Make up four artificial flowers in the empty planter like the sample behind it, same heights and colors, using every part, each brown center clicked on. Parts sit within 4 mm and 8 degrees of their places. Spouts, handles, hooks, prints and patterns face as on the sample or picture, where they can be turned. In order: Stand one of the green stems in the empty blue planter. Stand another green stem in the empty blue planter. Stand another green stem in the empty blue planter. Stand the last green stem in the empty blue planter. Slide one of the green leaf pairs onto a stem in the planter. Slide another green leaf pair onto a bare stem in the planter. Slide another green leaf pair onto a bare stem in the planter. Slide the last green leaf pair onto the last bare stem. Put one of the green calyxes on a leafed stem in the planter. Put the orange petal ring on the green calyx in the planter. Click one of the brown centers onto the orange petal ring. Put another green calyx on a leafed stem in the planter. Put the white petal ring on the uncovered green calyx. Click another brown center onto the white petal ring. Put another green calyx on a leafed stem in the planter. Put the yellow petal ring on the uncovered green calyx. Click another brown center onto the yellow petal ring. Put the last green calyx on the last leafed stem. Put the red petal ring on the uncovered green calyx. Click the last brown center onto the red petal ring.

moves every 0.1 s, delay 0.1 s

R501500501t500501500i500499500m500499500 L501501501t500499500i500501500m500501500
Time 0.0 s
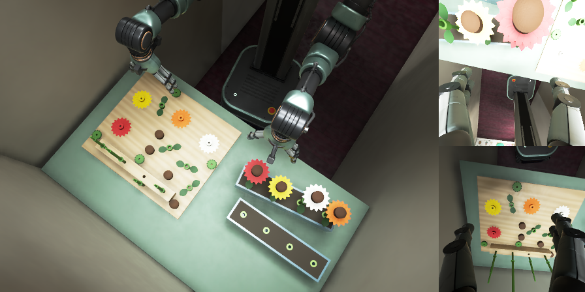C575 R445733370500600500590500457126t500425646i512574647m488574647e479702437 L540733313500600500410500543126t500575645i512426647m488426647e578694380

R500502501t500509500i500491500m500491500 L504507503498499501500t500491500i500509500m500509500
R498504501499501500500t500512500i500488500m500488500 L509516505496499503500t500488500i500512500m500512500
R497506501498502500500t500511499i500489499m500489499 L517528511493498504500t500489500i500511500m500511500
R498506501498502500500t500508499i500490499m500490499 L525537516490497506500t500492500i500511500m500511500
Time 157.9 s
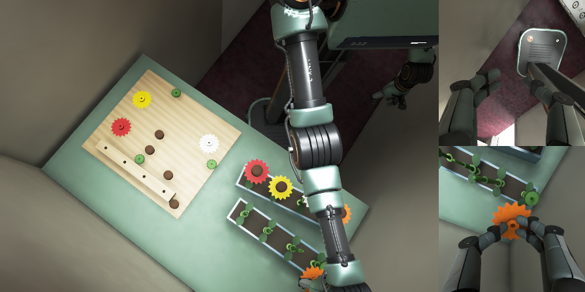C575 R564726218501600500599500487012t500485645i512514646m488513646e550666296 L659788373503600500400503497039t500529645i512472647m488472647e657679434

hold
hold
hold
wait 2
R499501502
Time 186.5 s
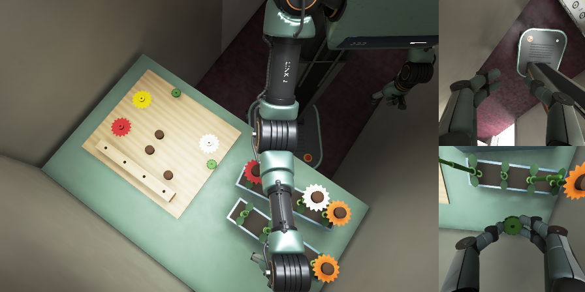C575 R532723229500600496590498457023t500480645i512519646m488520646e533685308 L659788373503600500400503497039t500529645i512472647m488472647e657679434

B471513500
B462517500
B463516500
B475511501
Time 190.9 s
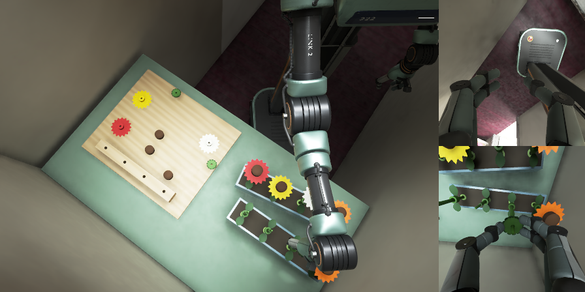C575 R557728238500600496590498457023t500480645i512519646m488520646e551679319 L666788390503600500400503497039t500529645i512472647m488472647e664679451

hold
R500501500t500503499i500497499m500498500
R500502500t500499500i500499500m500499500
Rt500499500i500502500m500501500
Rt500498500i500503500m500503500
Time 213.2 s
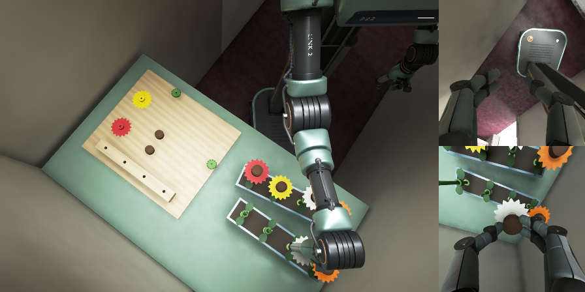C575 R557718238502600493598497481025t500478645i512519647m488521647e551679319 L666788390503600500400503497039t500529645i512472647m488472647e664679451

R498509500
R499510500
R500510501
hold
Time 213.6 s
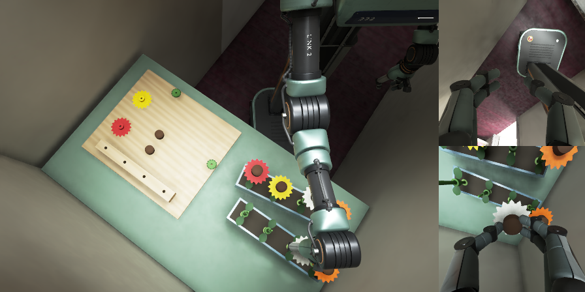C575 R557721238502600493598497481025t500478645i512519647m488521647e551679319 L666788390503600500400503497039t500529645i512472647m488472647e664679451

R500502501
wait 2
R499501501t500518493i500486495m500485495
R499502501t500531484i500476489m500474489
R500503501t500540475i500468484m500467484
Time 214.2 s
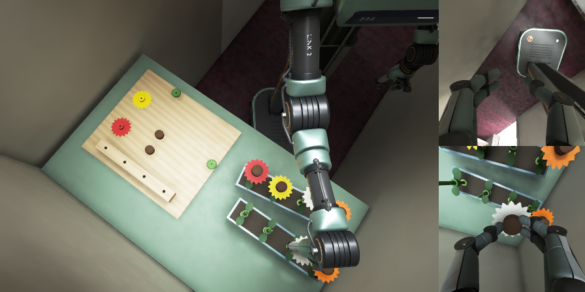C575 R557722238502600493598497481023t500479645i512519646m488520647e551680320 L666788390503600500400503497039t500529645i512472647m488472647e664679451

R500504501t500537478i500470486m500468485
R500507501t500531483i500474488m500472487
R500512501t500530484i500475489m500472488
R499516501t500534481i500471487m500469486
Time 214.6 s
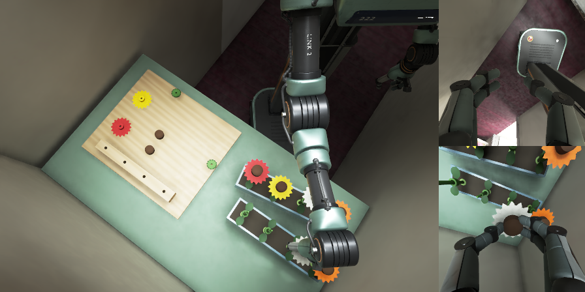C575 R557723238502600493598496481022t500480644i512518646m488520646e550680320 L666788390503600500400503497039t500529645i512472647m488472647e664679451

R499519502t500537477i500469484m500466483
R499523502t500539475i500467483
R499526502m500465483
hold
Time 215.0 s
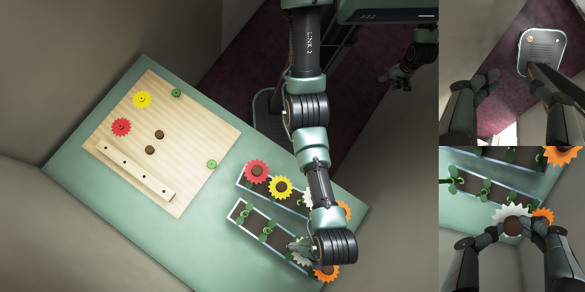C575 R557724238502600491598496481021t500482643i512519646m488521646e550680320 L666788391503600499400503497039t500529645i512472647m488472647e664679451

R498523503
R498515503
R498505503
R499499501
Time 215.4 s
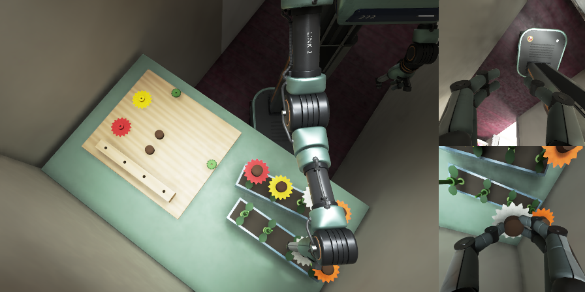C575 R557724238502600492598496481021t500482643i512519646m488521646e550680320 L666788390503600499400503497039t500529645i512472647m488472647e664679451

R499495501
R499494502
R500496502t500534481i500470487m500468486
Rt500529485i500475489m500472488
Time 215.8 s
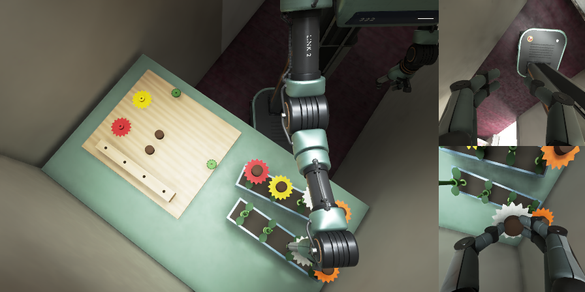C575 R557722238503600493598496481021t500482643i512519646m488521646e550680320 L666788390503600500400503497039t500529645i512472647m488472647e664679451

Rt500528486i500476490m500474489
hold
hold
hold
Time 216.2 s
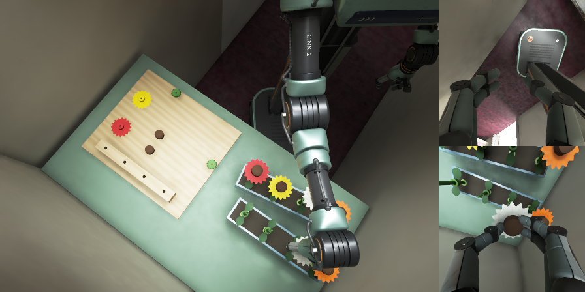C575 R557722238502600493598496481022t500481644i512519646m488521646e550680320 L666788390503600500400503497039t500529645i512472647m488472647e664679451

R499503502t500521491i500483494m500481494
R498506502t500506498i500495499m500494499
Rt500499500i500501500m500501500
Rt500498500i500502500m500502500
Rt500498500i500503500m500503500
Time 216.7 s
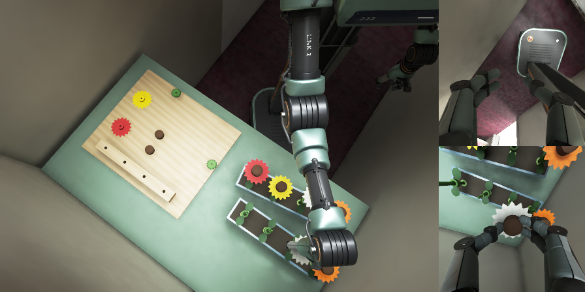C575 R557723239502600493598496481025t500479644i512520646m488522647e550681320 L666788390503600500400503497039t500529645i512472647m488472647e664679451

Rt500497500i500505500m500505500
Rt500489501i500512500m500510500
R500499500t500491501i500510500m500508500
R500491501t500493501
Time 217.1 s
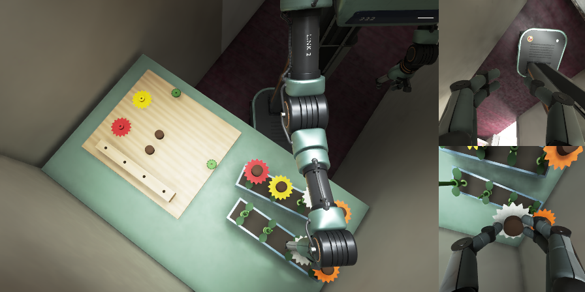C575 R556723239502600493598497481036t500474645i512526647m488528647e550681320 L666788390503600500400503497039t500529645i512472647m488472647e664679451

R499482501i500502500
R490479502
R478480504
R463487507
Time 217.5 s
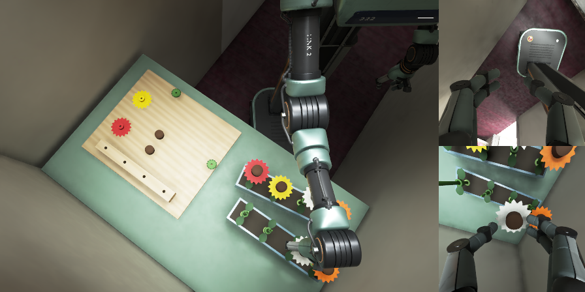C575 R555717239502600493598497481048t500467646i512532647m488533647e549679319 L666788390503600500400503497039t500529645i512472647m488472647e664679451

R452495510
R446501514
R448505516
R449509519
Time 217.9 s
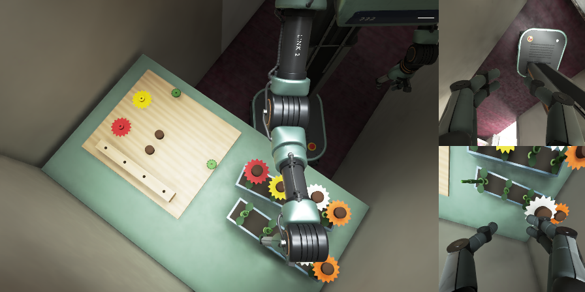C575 R537714242502600493598497481048t500467646i512532647m488533647e537682321 L666788390503600500400503497039t500529645i512472647m488472647e664679451

R450512521
R453516524
R455519527
R460523529
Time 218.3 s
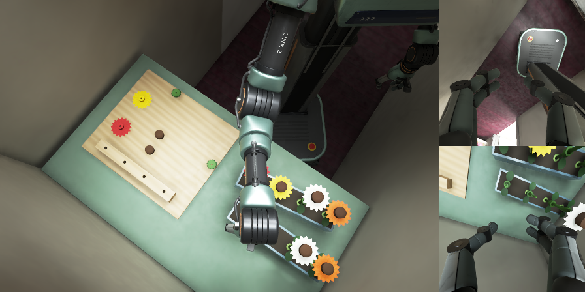C575 R516718251502600493598497481048t500467646i512532647m488533647e521686329 L666788390503600500400503497039t500529645i512472647m488472647e664679451

R465526531
R470530534
R474533536
R479535537501500500500
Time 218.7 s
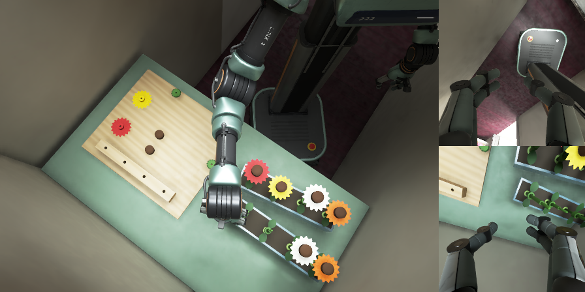C575 R501729263502600493598497481048t500467646i512532647m488533647e506691344 L666788390503600500400503497039t500529645i512472647m488472647e664679451

R484537538
R488538539
R492539538
R495539537
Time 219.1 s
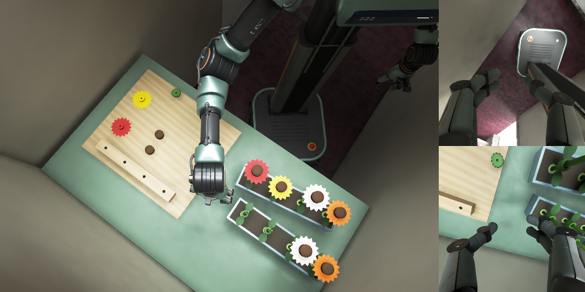C575 R493744279502600494598497481048t500467646i512532647m488533647e497693362 L666788390503600500400503497039t500529645i512472647m488472647e664679451

R498540538501500500500
R499541538
R500541537
R501541535501499500500
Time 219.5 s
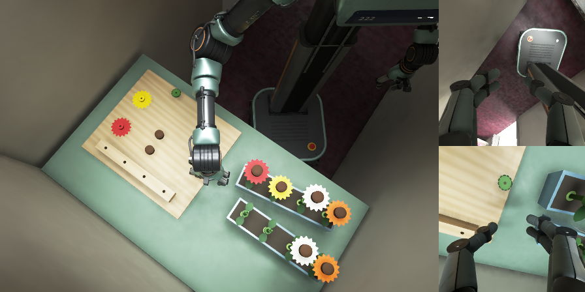C575 R491760295502600495598497481048t500467646i512532647m488533647e493694377 L666788390503600500400503497039t500529645i512472647m488472647e664679451

R502539533
R501530525
R500519516
R500511508
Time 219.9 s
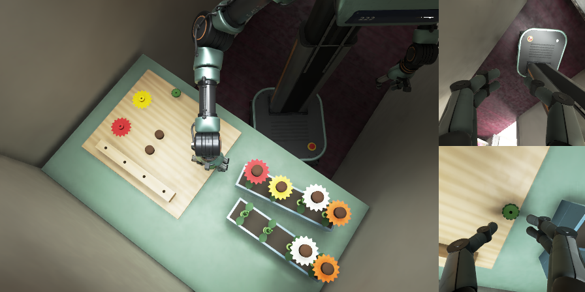C575 R492775308502600496598497482048t500467646i512532647m488533647e495695387 L666788390503600500400503497039t500529645i512472647m488472647e664679451

R501507505
hold
hold
R500501500
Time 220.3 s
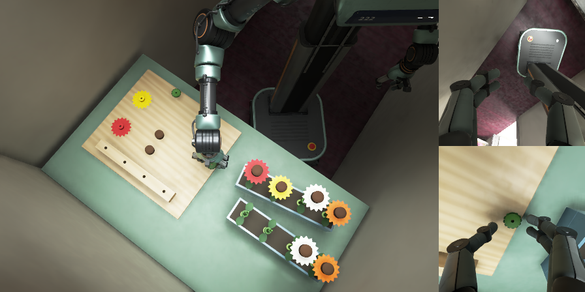C575 R492778311502600496598497482048t500467646i512532647m488533647e495695388 L666788390503600500400503497039t500529645i512472647m488472647e664679451

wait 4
R501501499
hold
hold
hold
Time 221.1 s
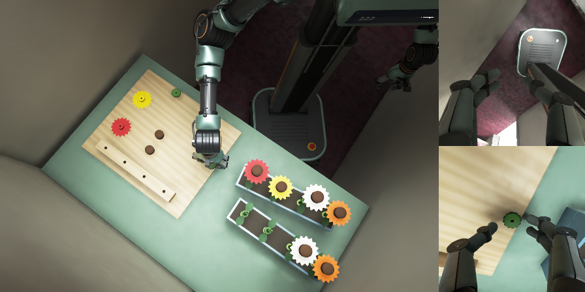C575 R492778311502600496598497482048t500467646i512532647m488533647e495695388 L666788390503600500400503497039t500529645i512472647m488472647e664679451

R500509499t500505500i500495500m500494500
R501517498
R501517498t500505500i500495500m500494500
R500511499500500501500t500505500i500495500m500494500
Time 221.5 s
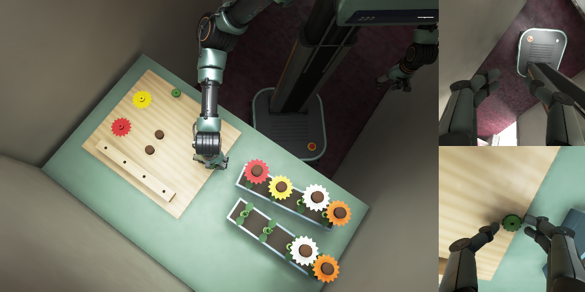C575 R492782310502600496598497482040t500471646i512528647m488528647e498697387 L666788390503600500400503497039t500529645i512472647m488472647e664679451

R500506500t500505500i500495500m500494500
R500503500t500505500i500495500m500494500
Rt500505500i500495500m500494500
Rt500505500i500495500m500494500
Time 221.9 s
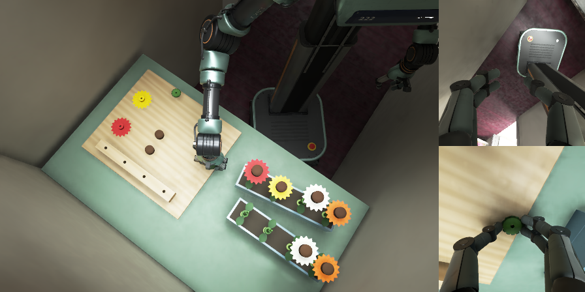C575 R492785310501600496598498482028t500477646i512523647m488521647e499698386 L666788390503600500400503497039t500529645i512472647m488472647e664679451

Rt500505500i500495500m500494500
Rt500502499i500499499m500498499
Rt500505498i500497499m500496498
Rt500508497i500496498m500495497
R500499500m500495498
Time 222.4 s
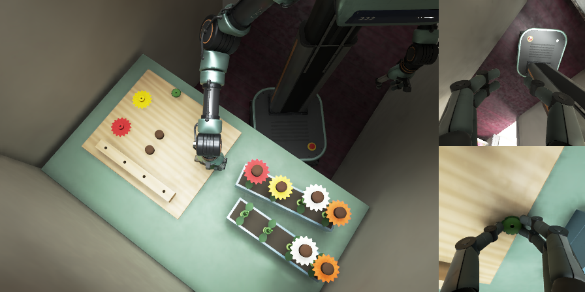C575 R492785310501600496598498482024t500478646i512521647m488518647e499698386 L666788390503600500400503497039t500529645i512472647m488472647e664679451

R500489500i500495499
R500477498
R502464491499497500500
R503455483499493500500
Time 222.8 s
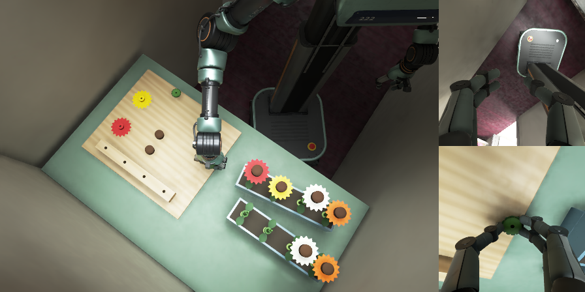C575 R492780310501600496598498482023t500479645i512520646m488518646e497697387 L666788390503600500400503497039t500529645i512472647m488472647e664679451

R505452474499492500500
R506454468499492501500
R507455464499492501500
R507456463499492501500
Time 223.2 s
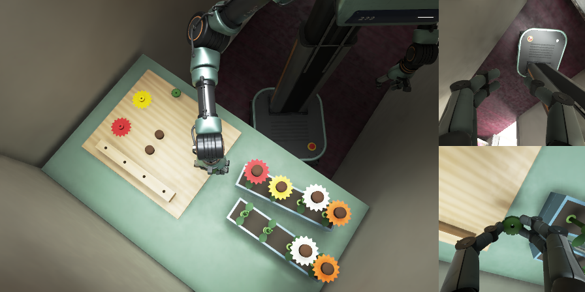C575 R494760300501600494600498492023t500479645i512520647m488518646e491692382 L666788390503600500400503497039t500529645i512472647m488472647e664679451

R509460463499493500500
R510460462499493500500
R512460460499493500500
R514462460500493501500
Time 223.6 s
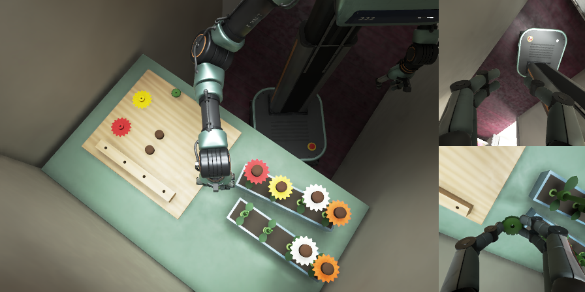C575 R497742284501600493600499503023t500479645i512520647m488518646e495693367 L666788390503600500400503497039t500529645i512472647m488472647e664679451

R518465460500493501500
R522468460500493500500
R529474461500493500500
R535484466501493501500
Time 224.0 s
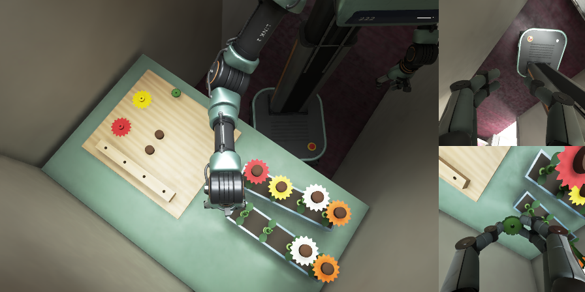C575 R504726267502600493599499513023t500479645i512520647m488518646e506692347 L666788390503600500400503497039t500529645i512472647m488472647e664679451

R544497473501493501500
R548511482501494500500
R550523489501494500500
R547528493501494500500
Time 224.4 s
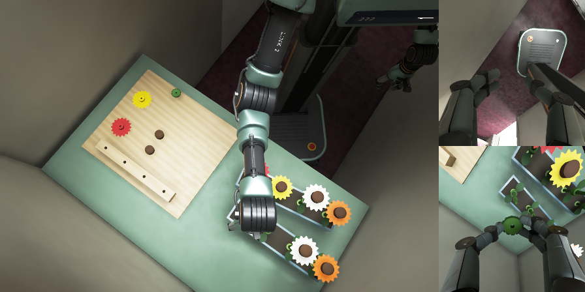C575 R522724255502600495597499523023t500479645i512520647m488518646e524691333 L666788390503600500400503497039t500529645i512472647m488472647e664679451

R544531494501494500500
R536528495500495500500
R526520496500497499500
R516513498500498499500
